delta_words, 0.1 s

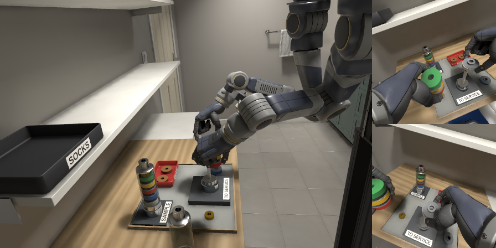R 32 407 778, -6 91 -42, -99 0 15, 28, tips 16 16 124, 15 73 125, 6 45 62, -10 43 55, -22 42 50. L 40 400 632, 5 93 37, 99 0 -14, 41, tips 16 -18 124, 24 -73 125, 7 -74 125, -10 -43 56, -22 -42 51. Base. Camera 632, -4 40 92, 99 10 0

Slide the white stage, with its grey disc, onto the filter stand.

R right 4 down 3 near 10 tipaway 0 close 14t500511499i501488498m500500499r500501499l500500499 L right 0 close 15t502475494i499509498m499514495r500500500l501501501 B500500500
